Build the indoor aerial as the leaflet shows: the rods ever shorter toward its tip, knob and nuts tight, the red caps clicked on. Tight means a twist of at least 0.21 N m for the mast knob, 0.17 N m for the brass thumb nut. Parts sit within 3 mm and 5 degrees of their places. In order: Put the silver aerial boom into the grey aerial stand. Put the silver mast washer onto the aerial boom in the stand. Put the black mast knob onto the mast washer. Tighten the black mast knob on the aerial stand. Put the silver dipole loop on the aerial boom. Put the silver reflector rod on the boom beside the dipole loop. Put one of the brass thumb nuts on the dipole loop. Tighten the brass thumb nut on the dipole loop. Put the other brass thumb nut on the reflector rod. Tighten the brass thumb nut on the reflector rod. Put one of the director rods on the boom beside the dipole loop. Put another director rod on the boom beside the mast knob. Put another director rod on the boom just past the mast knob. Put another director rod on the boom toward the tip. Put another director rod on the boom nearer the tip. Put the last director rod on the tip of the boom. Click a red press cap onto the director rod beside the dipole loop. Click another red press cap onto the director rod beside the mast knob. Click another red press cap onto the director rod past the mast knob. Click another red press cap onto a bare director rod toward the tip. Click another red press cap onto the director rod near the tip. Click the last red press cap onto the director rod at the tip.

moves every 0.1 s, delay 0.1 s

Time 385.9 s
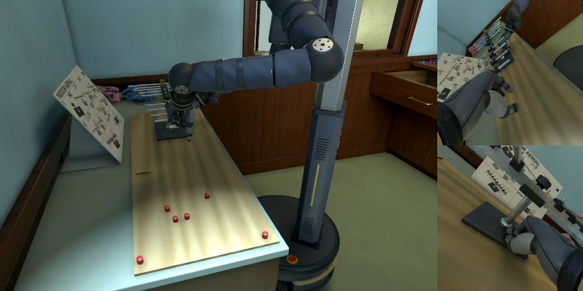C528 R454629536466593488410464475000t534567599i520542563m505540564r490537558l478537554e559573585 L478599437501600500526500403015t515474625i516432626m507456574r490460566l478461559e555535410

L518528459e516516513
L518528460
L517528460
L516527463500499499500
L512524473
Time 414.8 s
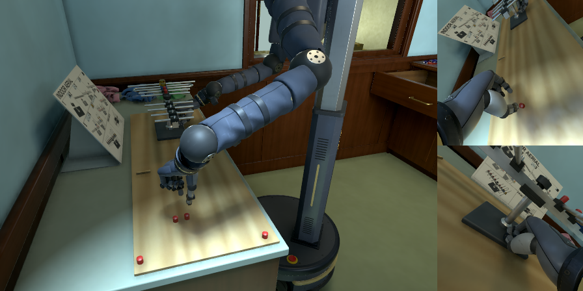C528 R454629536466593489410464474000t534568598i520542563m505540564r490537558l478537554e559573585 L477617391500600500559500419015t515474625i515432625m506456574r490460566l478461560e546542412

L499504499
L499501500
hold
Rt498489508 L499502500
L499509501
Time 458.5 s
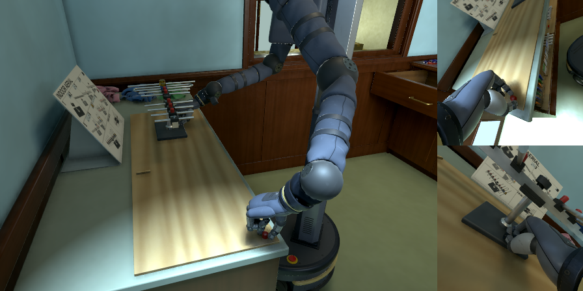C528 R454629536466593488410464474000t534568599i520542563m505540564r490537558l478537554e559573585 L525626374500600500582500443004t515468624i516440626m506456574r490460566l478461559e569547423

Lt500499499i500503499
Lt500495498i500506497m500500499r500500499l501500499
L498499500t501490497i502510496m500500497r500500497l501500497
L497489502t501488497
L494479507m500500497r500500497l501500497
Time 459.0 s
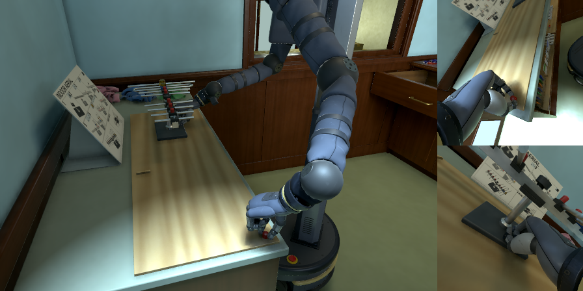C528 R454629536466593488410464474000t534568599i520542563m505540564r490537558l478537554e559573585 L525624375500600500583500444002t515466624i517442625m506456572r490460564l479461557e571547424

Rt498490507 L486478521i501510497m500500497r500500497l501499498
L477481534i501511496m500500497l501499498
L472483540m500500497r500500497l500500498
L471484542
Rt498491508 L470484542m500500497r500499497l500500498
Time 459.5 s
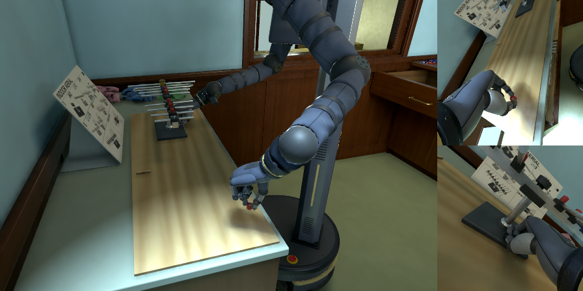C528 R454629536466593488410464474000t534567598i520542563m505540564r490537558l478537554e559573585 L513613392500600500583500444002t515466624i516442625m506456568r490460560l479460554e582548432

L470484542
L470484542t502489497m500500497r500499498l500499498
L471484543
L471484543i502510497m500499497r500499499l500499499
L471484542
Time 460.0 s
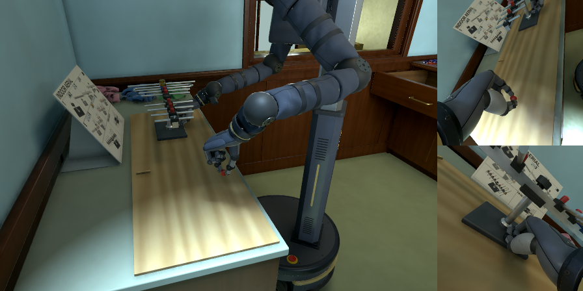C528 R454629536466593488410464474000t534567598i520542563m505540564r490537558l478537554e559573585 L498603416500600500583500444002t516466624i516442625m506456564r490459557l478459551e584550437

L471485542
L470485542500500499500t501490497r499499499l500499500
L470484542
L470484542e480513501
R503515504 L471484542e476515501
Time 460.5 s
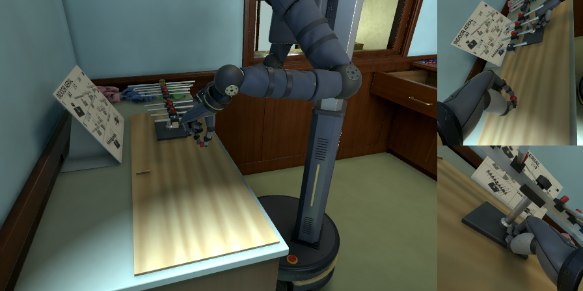C528 R454629536466593488410464474000t534567598i520542563m505540564r490537558l478537554e559573585 L481593441501600500583499444003t516466624i517442626m506455563r490457556l478458551e576555437

L471484542e473514499
Rt499492508 L471485542e469514499
L471485542e465514500
L471485541e462513501
L473487538e462511503
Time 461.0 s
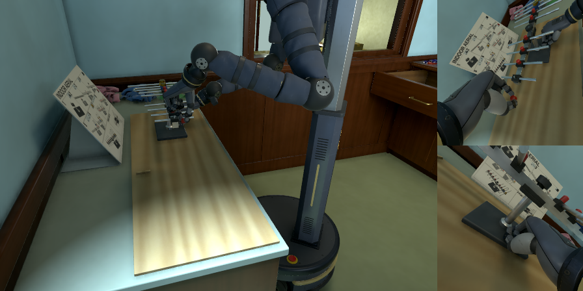C528 R454629536466593489410464475000t534568599i520542563m505540564r490537558l478537554e559573585 L467585462501600500583499444003t516466624i517442626m506455563r490457556l478458551e558563437

Rt499491508 L479495529
Rt498490508 L486503520
L492504510
hold
Lt503490497
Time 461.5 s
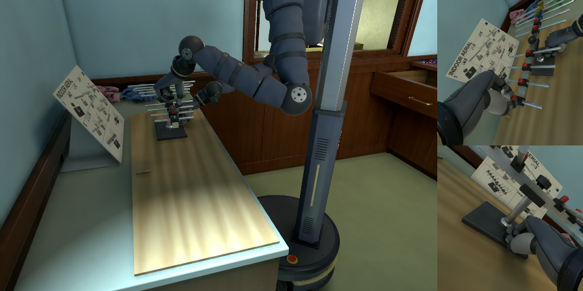C528 R454629536466593488410464475000t534568599i520542563m505540564r490537558l478537554e559573585 L461584472501600500583499444003t516466624i517442626m506455563r490457556l478458551e549566439

hold
hold
L498503499
L498504499
L499504499
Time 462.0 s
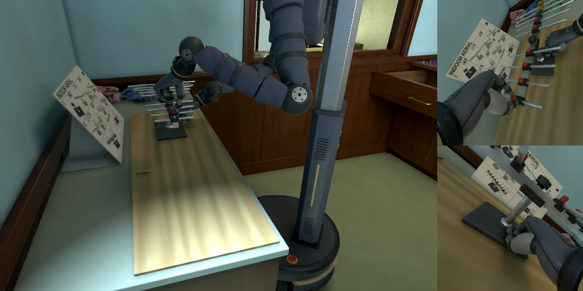C528 R454629536466593488410464474000t534568599i520542563m505540564r490537558l478537554e559573585 L461585471500600500583500444003t517466624i517442626m506455563r490457556l478458551e550566439

Rt498489508 L499504500500500500500
L498503500
L498503500t500490496
Rt499488509 L498504500
L498504500
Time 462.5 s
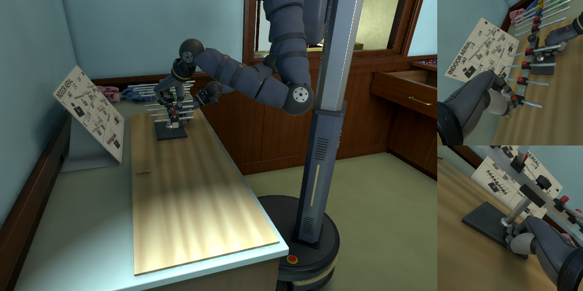C528 R454629536466593488410464475000t534567599i520542563m505540564r490537558l478537554e559573585 L461586471500600500583500444003t517466624i517442626m506455563r490457556l478458551e551566439

L498504501
L499505501
L499504500
hold
hold
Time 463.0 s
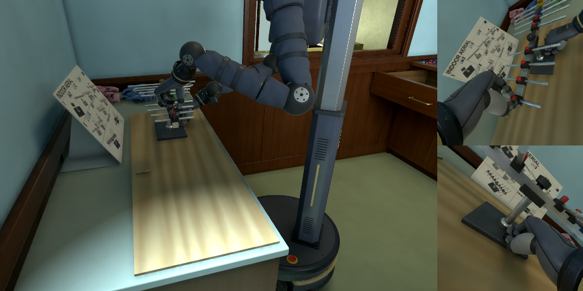C528 R454629536466593488410464475000t534567599i520542563m505540564r490537558l478537554e559573585 L461588471500600500583500444002t516466623i517442626m506455563r490457556l478458551e551566440

L498502500t501488497i501513495
L498504500t502481493i503520491m500500501
L499506500t502480493i503521491
L499507500t502479492i503521491
Rt499489509 L499508500
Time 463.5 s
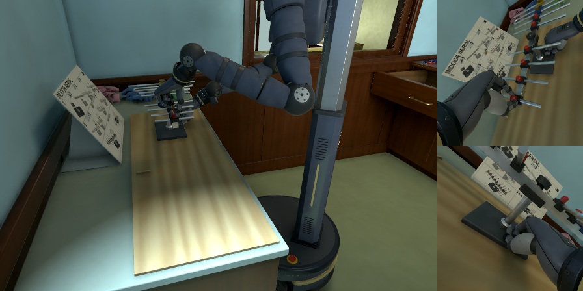C528 R454629536466593488410464475000t534567599i520542563m505540564r490537558l478537554e559573585 L461589471500600500583500444002t516466624i518443625m506455563r490457556l478458551e552566440

L499508500m500500499
L498508500
L498509499t505479492i498520490
hold
R503516503 Lt503480493i499519491
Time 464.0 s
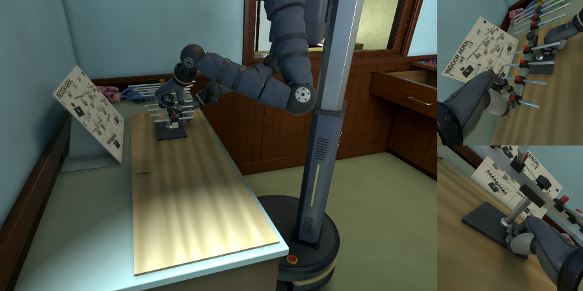C528 R454629536466593489410464475000t534567599i520542563m505540564r490537558l478537554e559573585 L461589472499600500583501444000t514465623i519445625m506455562r490457556l478458551e552566440

R502517503t498489509 L497509497
hold
hold
L496502497500500499500t504485495i503515494
L496501496t501495498i501505498
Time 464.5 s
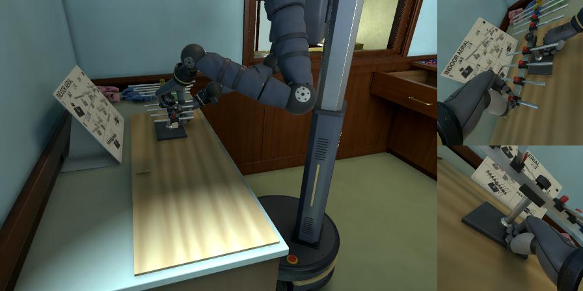C528 R454629536466593488410464475000t534567599i520542563m505540564r490537558l478537554e559573585 L461589472500600500583500444000t513465623i516444625m506455562r490457556l478458551e552566440

Lt500501500i500499500
R503516504 L497501496t499502500i499498500
Lt499503500i499498500
Lt499504500i499498499
R503515504 L497500499t500503500i499497499m500501503r500501502l500501502
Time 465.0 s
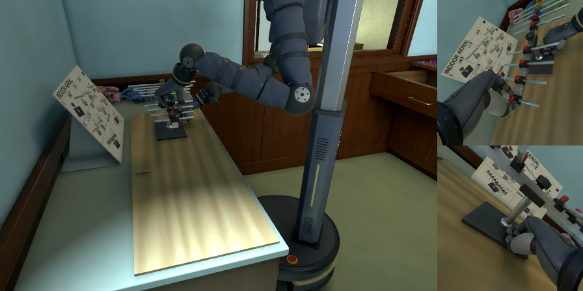C528 R454629536466593488410464475000t534567599i520542563m505540564r490537558l478537554e559573585 L461589471500600500583500444008t512469623i516439625m506455562r490457556l478458551e552566440

R503507504e502500502 L498490500t502511501i499487500m500501504r500501504l500501503
R505499504e502500510 L499478498t502518501i499478500m500501508r501503505l501502505
R519495508t498490507e516504516 L506470487t502519501i500480501r500501506l501501503
R535494511e533508519 L515468475t501512500i500489500m500500506l501502503
R544494512t501500500e541507519 L522472464m500500504r500499503l501501503
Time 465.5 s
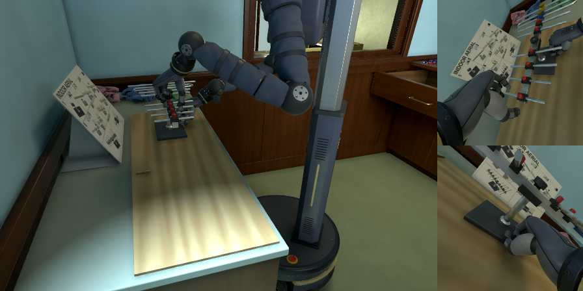C528 R464626539467594490410466474000t532557607i520542564m505540564r490537558l478537554e566575592 L464576463500600500583500444038t515490625i515416625m506456572r490460564l479461557e551563435

R546494512t502506496e543505518 L525479458r500500502
R545494512t502507496e543502517 L524485456r500500502l500500502
R543493511t501506496e544500513 L521487458499500500500
R540490511 L517489466l500500501
R537488510 L513492476
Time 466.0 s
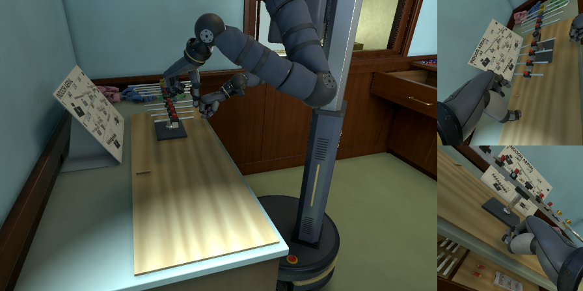C528 R486622545467594491410466474000t534564602i520542564m505540564r490537558l478537554e590576600 L475568443500600500583500444039t515491624i515416625m506456574r490460566l479461559e563556430

R529489508 L507496487
R520493506
R509496503
R502499501 L499501500500500500500
hold
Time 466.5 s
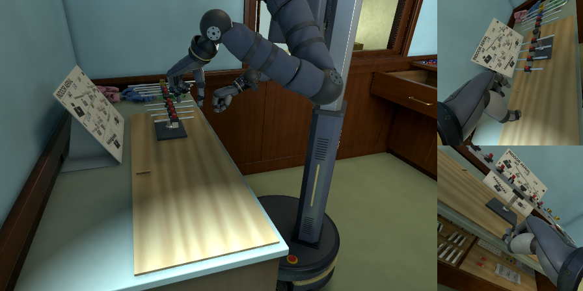C528 R495618548467594490410466474000t534565602i520542564m505540564r490537558l478537554e599574604 L477567440500600500583500444039t515491624i515416625m506456574r490460566l479461559e565555429

L500500500
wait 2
L501500501
hold
L501499500
hold
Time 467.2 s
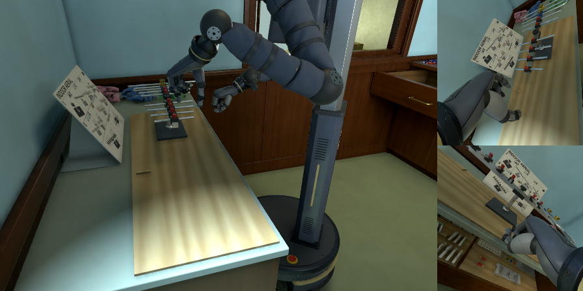C528 R495618548467594491410466474000t534565602i520542564m505540564r490537558l478537554e599574604 L477567440500600500583500444039t515491624i515416625m506456574r490460566l479461559e565555430

hold
hold
hold
hold
hold
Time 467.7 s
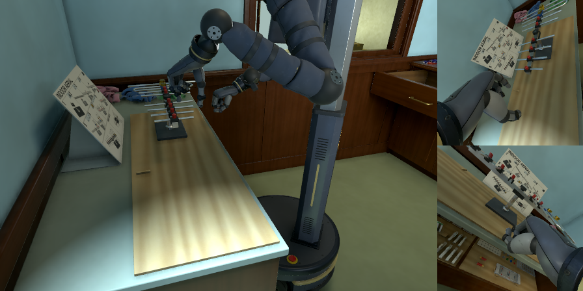C528 R495618548467594491410466474000t534565602i520542564m505540564r490537558l478537554e599574604 L477567440500600500583500444039t515491624i515416625m506456574r490460566l479461559e565555429

hold
hold
hold
hold
hold
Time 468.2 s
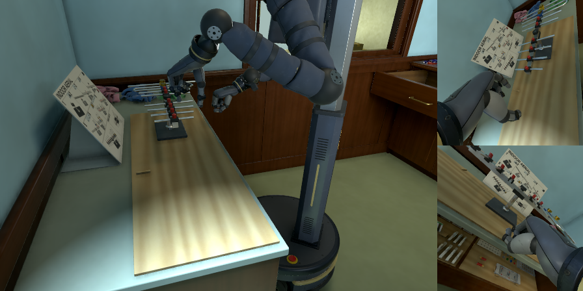C528 R495618548467594491410466474000t534565602i520542564m505540564r490537558l478537554e599574604 L477567440500600500583500444039t515491624i515416625m506456574r490460566l479461559e565555429

done
